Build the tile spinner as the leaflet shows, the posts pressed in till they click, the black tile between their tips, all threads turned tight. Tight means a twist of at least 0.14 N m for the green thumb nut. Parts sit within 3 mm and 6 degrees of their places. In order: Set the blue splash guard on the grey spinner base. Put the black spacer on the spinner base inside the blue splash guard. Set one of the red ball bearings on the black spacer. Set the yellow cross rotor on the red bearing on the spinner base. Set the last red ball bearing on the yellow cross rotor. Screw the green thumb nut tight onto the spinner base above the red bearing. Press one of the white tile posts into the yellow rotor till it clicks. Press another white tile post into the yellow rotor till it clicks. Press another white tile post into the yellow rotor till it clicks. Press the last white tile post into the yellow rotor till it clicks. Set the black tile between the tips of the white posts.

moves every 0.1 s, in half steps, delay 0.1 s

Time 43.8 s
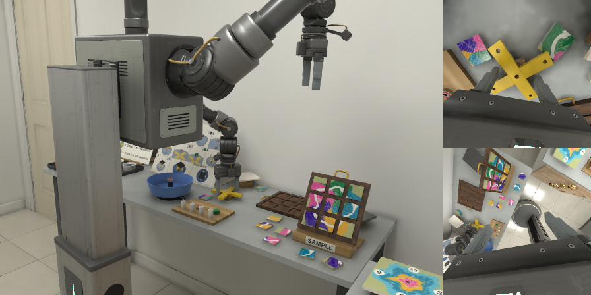C515 R566524516500600500501500400110e565450453 L512650631500600500593500536074e462547624

hold
L500500500500500500460
L500500500500500500460
L498500500500500500460
L498500500500500500460
L500500500500500500460
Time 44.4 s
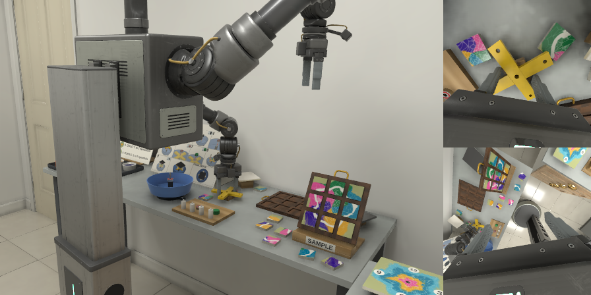C515 R566524516500600500501500400110e565450453 L512650631500600500593500536057e462547624

L500500500500500500490
L500494500500500500490
L500482500500500500490
L500470502
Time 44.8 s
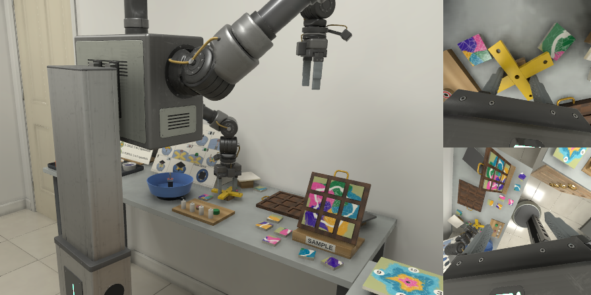C515 R566524516500600500501500400110e565450453 L512649631500600500593500536056e461547624

L500458500
L500456500
L500462500
L500474500
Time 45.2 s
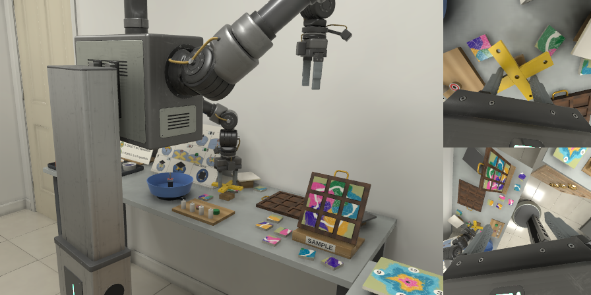C515 R566524516500600500501500400110e565450453 L512641631500600500593500536056e460542628

hold
L500496500
hold
hold
L484492500
